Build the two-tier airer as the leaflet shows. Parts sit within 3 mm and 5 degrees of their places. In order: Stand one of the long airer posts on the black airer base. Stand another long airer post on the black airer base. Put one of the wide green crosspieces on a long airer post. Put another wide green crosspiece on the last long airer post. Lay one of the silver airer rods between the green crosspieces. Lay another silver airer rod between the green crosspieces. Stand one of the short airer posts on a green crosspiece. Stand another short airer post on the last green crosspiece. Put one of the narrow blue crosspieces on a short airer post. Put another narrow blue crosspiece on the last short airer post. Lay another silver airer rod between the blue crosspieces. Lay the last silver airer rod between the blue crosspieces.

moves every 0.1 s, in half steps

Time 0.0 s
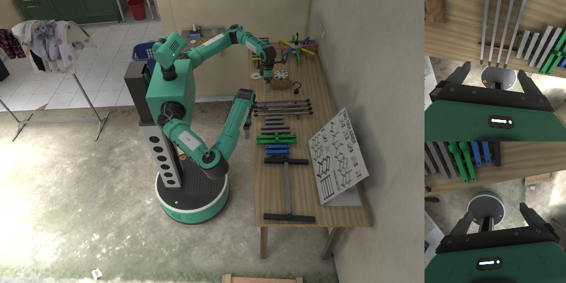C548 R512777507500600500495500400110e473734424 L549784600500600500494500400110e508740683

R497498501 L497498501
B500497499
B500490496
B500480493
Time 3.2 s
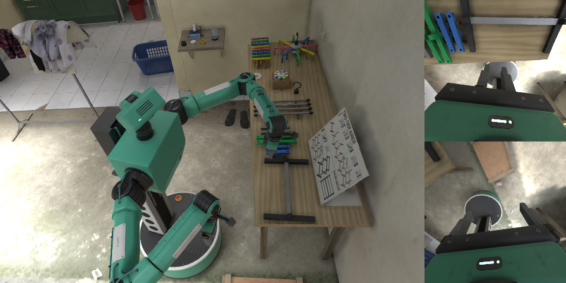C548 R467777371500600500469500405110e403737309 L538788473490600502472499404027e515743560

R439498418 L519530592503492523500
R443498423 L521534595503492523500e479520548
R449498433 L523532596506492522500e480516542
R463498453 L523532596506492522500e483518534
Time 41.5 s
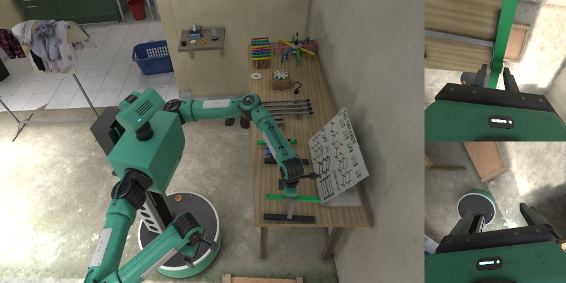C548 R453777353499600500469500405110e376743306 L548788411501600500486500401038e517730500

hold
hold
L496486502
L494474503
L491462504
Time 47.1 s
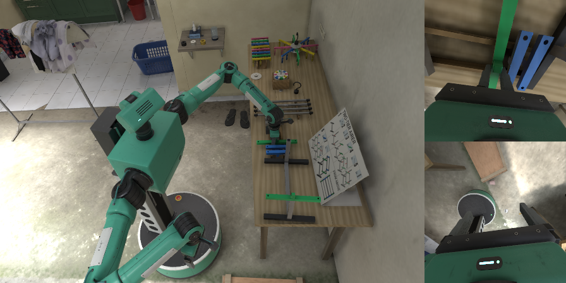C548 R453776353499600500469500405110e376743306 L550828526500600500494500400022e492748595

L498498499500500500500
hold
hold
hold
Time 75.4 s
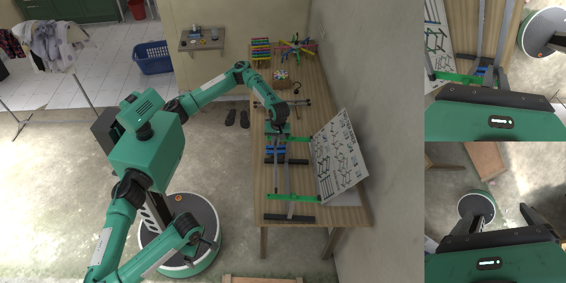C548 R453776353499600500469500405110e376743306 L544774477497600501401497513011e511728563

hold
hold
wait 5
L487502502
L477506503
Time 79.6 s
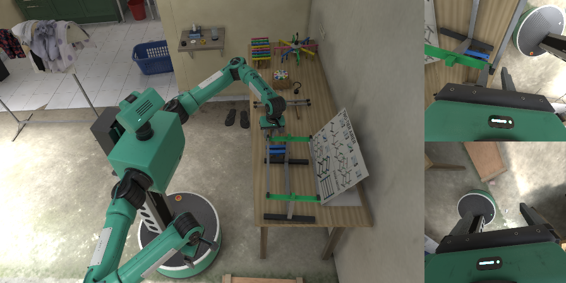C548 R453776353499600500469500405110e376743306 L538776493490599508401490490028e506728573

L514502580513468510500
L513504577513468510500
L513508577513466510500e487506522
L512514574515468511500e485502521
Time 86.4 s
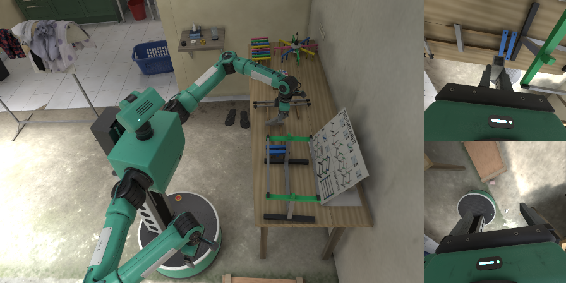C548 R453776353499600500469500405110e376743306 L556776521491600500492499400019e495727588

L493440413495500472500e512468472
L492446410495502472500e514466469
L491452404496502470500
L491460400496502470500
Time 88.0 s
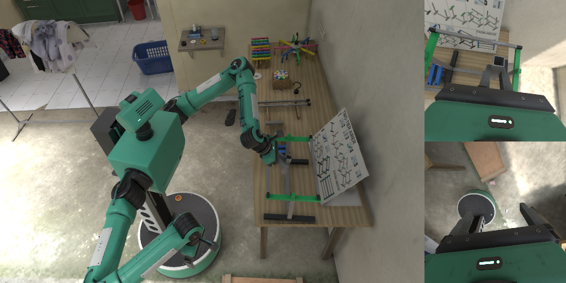C548 R453777353499600500469500405110e376743306 L549758435567574491488500401019e508702529

L491494421497502477500e497496413
L493496445498500487500e498500436
L494498466499500495500
hold
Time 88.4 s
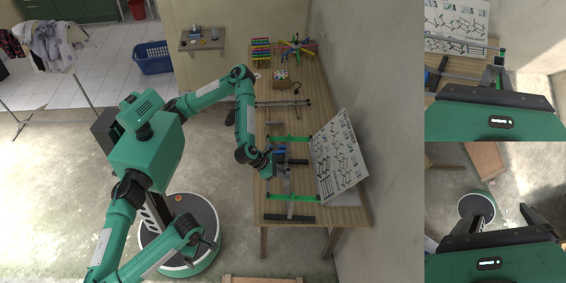C548 R453777353499600500469500405110e376742306 L547758418576564490487500401019e508701515

L497498501
L498496503
hold
hold
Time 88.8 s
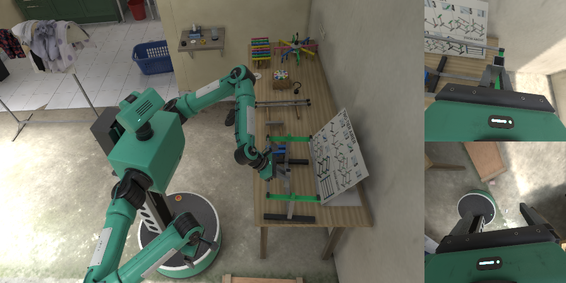C548 R453776353499600500469500405110e376742306 L547757418576564490487499401019e508701515

hold
L499498506
hold
hold
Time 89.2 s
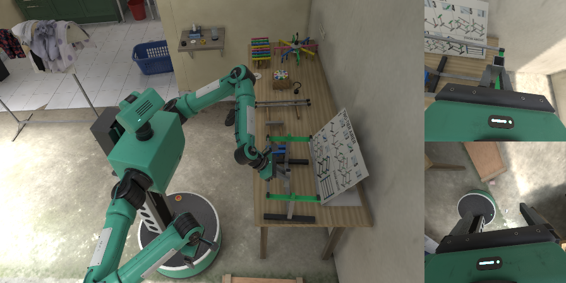C548 R453777353499600500469500405110e376742306 L547757418576564490487500401019e508701515

hold
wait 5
L505500496
L512504486
L524508475
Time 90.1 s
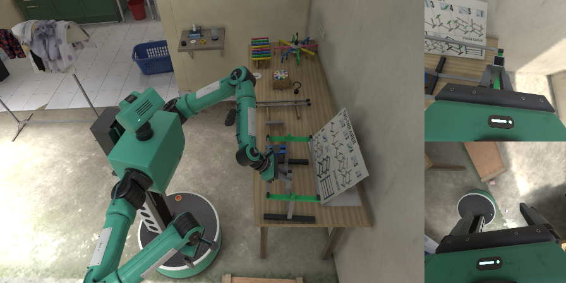C548 R453776353499600500469500405110e376742306 L549758416576564490487500401019e508702514

L529512466
L523512472
L513510485
L505510496e500504488
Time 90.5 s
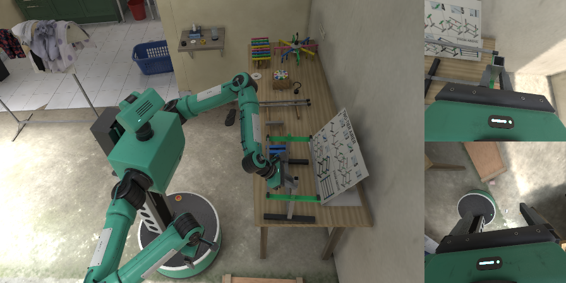C548 R453777353499600500469500405110e376742306 L554761410576564490487500401019e509706508

L499508502
L498508503
L499510502
L499508502
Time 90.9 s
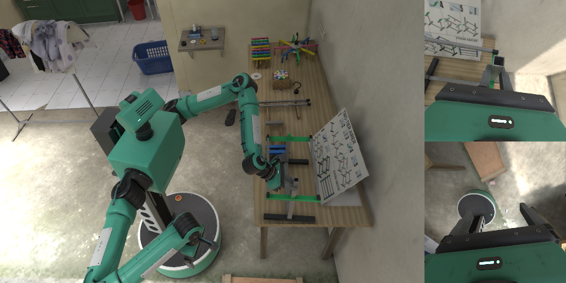C548 R453776353499600500469500405110e376742306 L554764410576564490487500401019e509706507

L498506503
L498504503
L498500503
hold
hold
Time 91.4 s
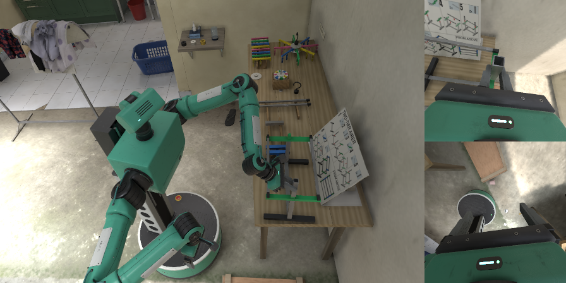C548 R453777353499600500469500405110e376742306 L554765410576564490487500401019e510707507

L499506502
L499516502
L498520503
L498516503
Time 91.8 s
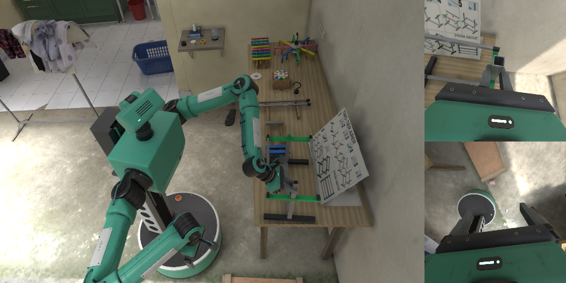C548 R453777353499600500469500405110e376742306 L554768410576564490487500401019e510708506

L498510503
L498504503500500500519
hold
hold
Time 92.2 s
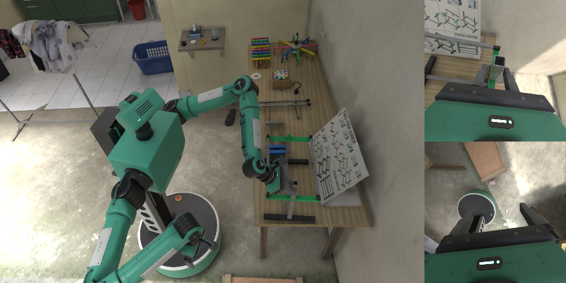C548 R453776353499600500469500405110e376742306 L554769410576564490487500401038e511709506

hold
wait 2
L486494504
L474490506
L464486509e493484500
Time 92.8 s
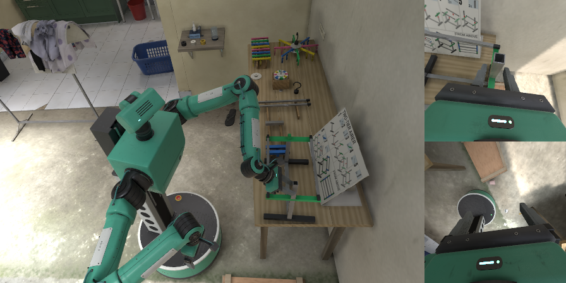C548 R453777353499600500469500405110e376742306 L551769410576564490487500401038e510708507

L463486516
L472490537500500507500
L485496561502500517496
L498500587502498524500e507502583
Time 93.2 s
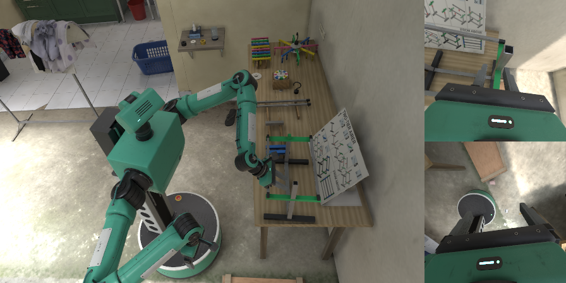C548 R453777353499600500469500405110e376742306 L546767417572568490487499401034e510705514

L504502604503498527500e506504598
L507502611502500529500e503512606
L509502612503500532500e499518606
L509504612503498532500e495522601
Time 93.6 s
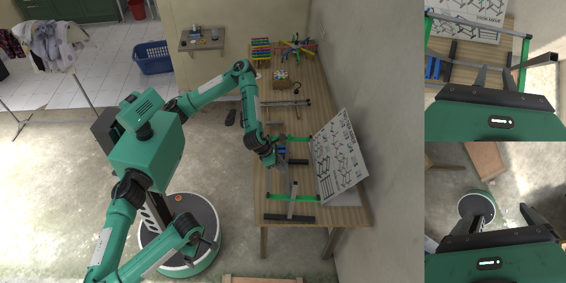C548 R453777353499600500469500405110e376743306 L548768440556583492488499401034e511707537

L509502612504498530500e490524596
L506502612504498530500e486526591
L506502612503498532500e483528585
L509504612503498532500e480526579
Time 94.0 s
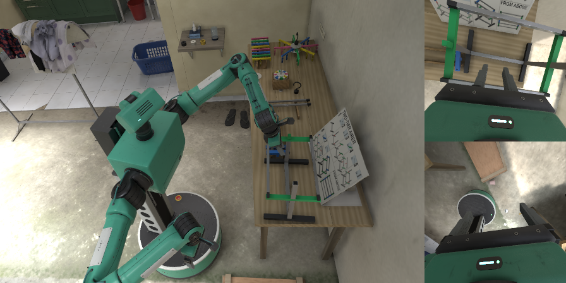C548 R453777353499600500469500405110e376743306 L550768464536593495489498401034e508713558

L509508612504500530500
L507514611504500530500
L506518610504498533500
L507526608504498533500e482528547
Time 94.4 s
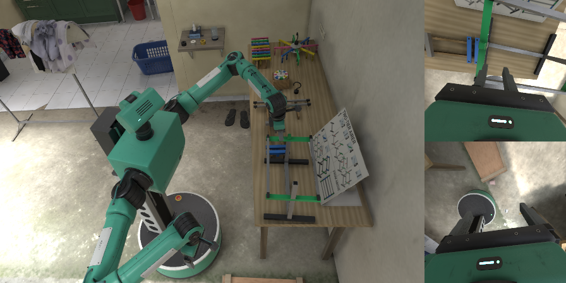C548 R453776353499600500469500405110e376743306 L552771488513599497490498400034e503720574

L506532605503498532500
L505538602504498530500
L506544601505500531500
L507550596505500531500
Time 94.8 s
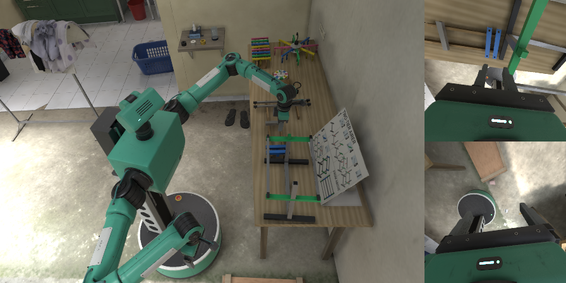C548 R453776353499600500469500405110e376743306 L554780511489599500491499400034e500727582

L506554594504498530500e495528516
L504556593504498530500e499524509
L504556593504498530500e505528503
L507556592504500530500e509528496
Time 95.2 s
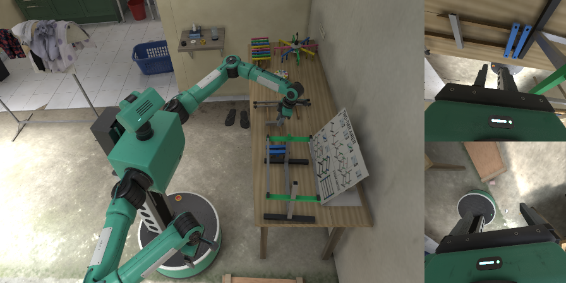C548 R453776353499600500469500405110e376743306 L556792531467594502493499400034e499733586

L507556592504500530500
L505556591504498530500
L506554589502498529500
L505548584503500527500
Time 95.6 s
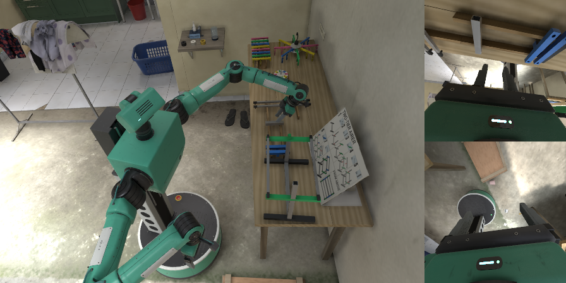C548 R453776353499600500469500405110e376743306 L558805551446584503494499400034e502741583

L504542574503500523500
L504532553504500514500e518520473
L502518533
L501506514
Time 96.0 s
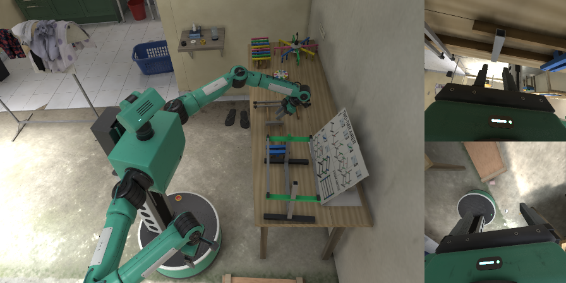C548 R453776353499600500469500405110e376743306 L559812563436577504494500400034e505746579

L498500503
hold
L498498499500500500500
hold
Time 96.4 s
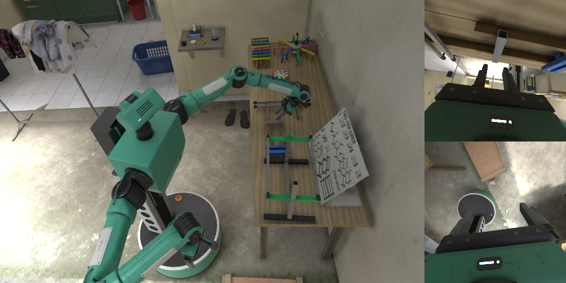C548 R453776353499600500469500405110e376743306 L559813564436577504494501400034e505746579

L497500501
L497508501
L497520501
L498536499
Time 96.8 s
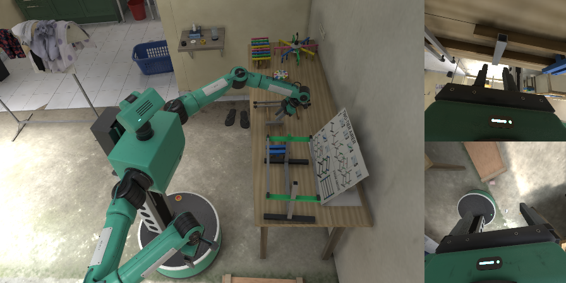C548 R453776353499600500469500405110e376743306 L559816564436577504494501400034e506747579

L498546499
L498544499
L497534501
L497524501
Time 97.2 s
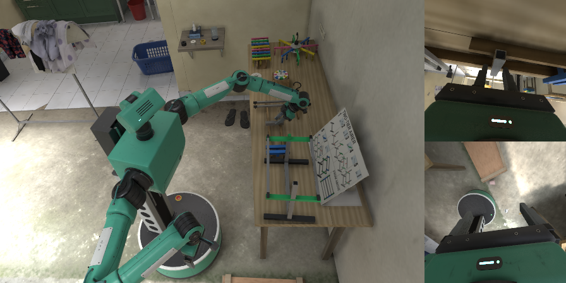C548 R453776353499600500469500405110e376743306 L559825564436577504494500400034e507752577

L497518501
L497510501
L498504499
L498500499
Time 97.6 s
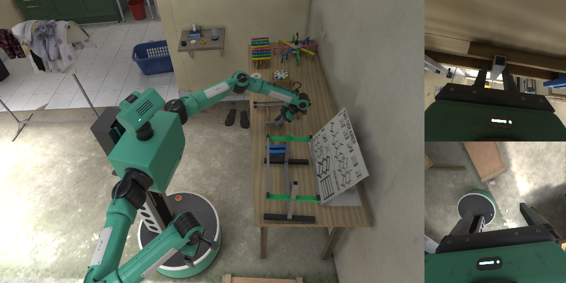C548 R453776353499600500469500405110e376743306 L559827564436577504494500400034e507753577

hold
L497498501500500500466
hold
hold
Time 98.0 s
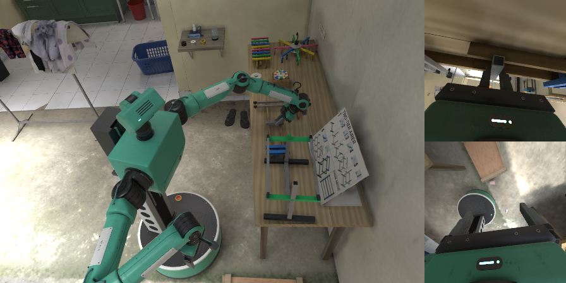C548 R453776353499600500469500405110e376743306 L559827564436577504494500400019e507753577

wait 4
L498498499
L498498496
hold
hold
hold
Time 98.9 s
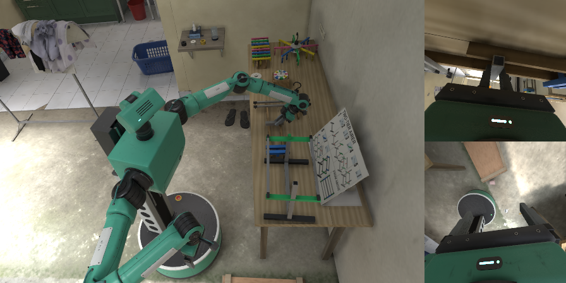C548 R453776353499600500469500405110e376743306 L559827563436577504494500400019e507753576

L497486501e506488494
L498472499e499482497
L499458495500500496500
L496450486499500490500
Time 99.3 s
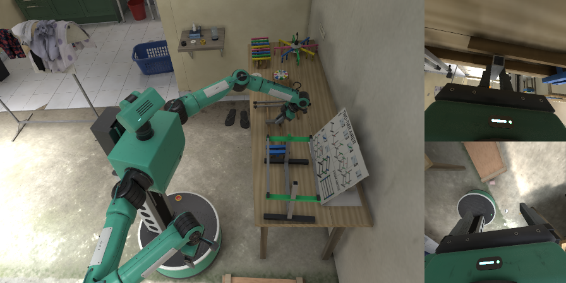C548 R453777353499600500469500405110e376743306 L559823563437578504494501400019e506750578

L496444475498500480500
L497446461496502470500
L497450454497502466500
L496452451498500464500
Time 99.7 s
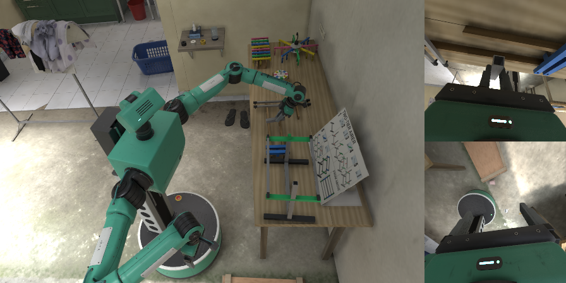C548 R453776353499600500469500405110e376743306 L559812555454589503493500400019e499742587

L499452451496500463500e467474534
L499452451496502463500
L498452452496502463500
L499452453496500463500
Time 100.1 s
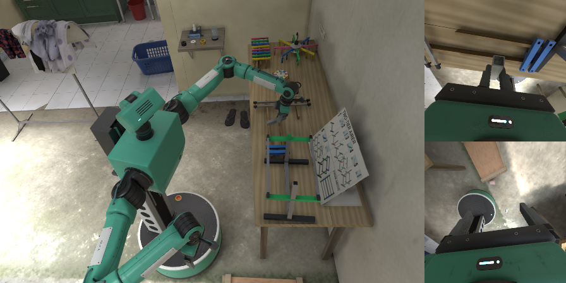C548 R453776353499600500469500405110e376743306 L559802544481598501492500400019e491738595

L500452452496500463500
L499450451496502463500
L499450451496502463500
L499448451496502463500
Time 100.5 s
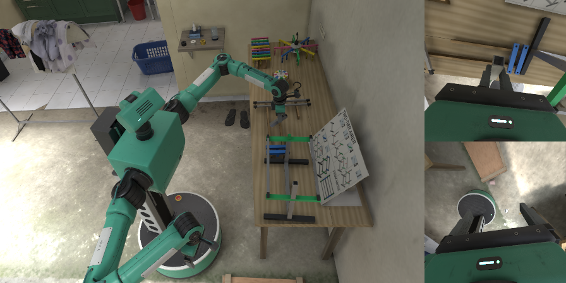C548 R453776353499600500469500405110e376743306 L559791534509600498491499400019e486737600

L498448452496502463500e490490506
L498448452496500463500e490486506
L499448453496500463500
L499448451496502463500
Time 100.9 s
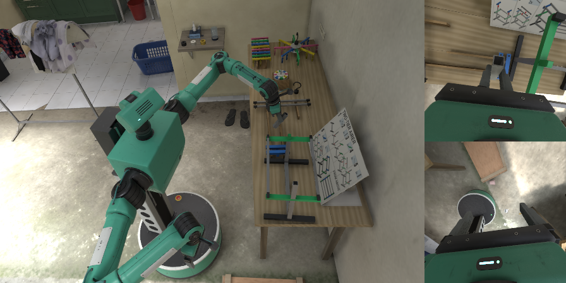C548 R453776353499600500469500405110e376742306 L559780523536593495490499401019e484735601

L499446451496502463500
L498446452496502463500
L498444452496502463500
L497444454498502464500
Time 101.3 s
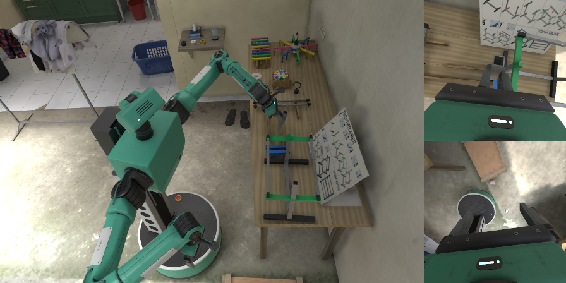C548 R453776353499600500469500405110e376743306 L559768512561579492488499401019e484733600

L497448457497500466500e511480485
L497456461496500470500
L496466470499500481500
L495476481501500491500
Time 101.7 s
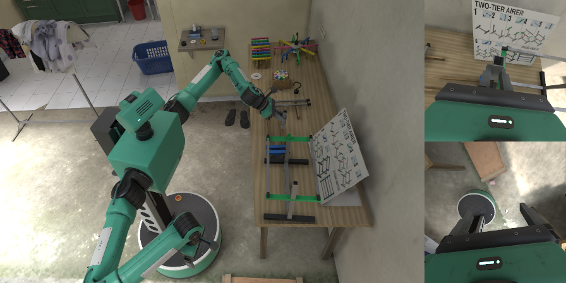C548 R453776353499600500469500405110e376743306 L558759504576565490488500401019e486729597

L496486491
hold
hold
hold
hold
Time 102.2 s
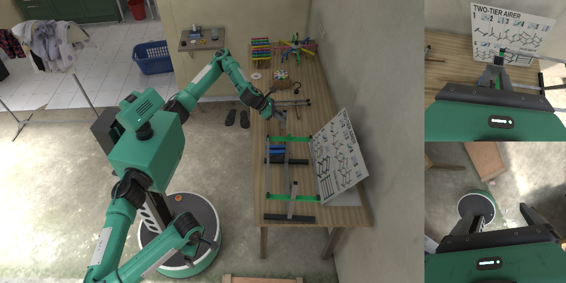C548 R453776353499600500469500405110e376743306 L558758502576564490488500401019e487728596

hold
L499500502
hold
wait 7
L503500495
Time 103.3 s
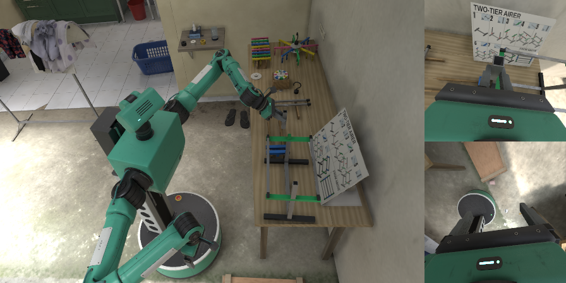C548 R453776353499600500469500405110e376743306 L558758502576564490488500401019e487729596

L512502484
L522506471
L528510463
L523512469
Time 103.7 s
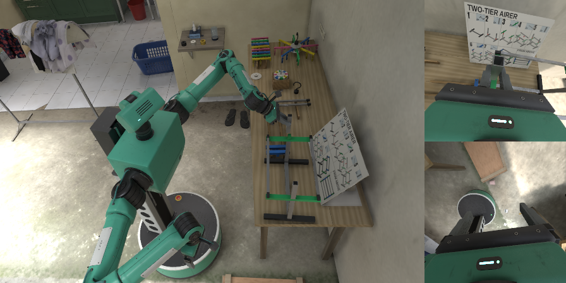C548 R453776353499600500469500405110e376743306 L563760496576564491488500401019e492727591

L513510482
L504508493
L498508499
L497510501
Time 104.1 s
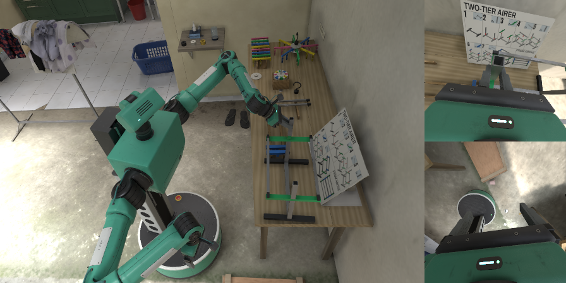C548 R453776353499600500469500405110e376743306 L565762494576564490488500401019e494727589

L497510501
L497508501e500498500
L498506503e500498500
L499502502
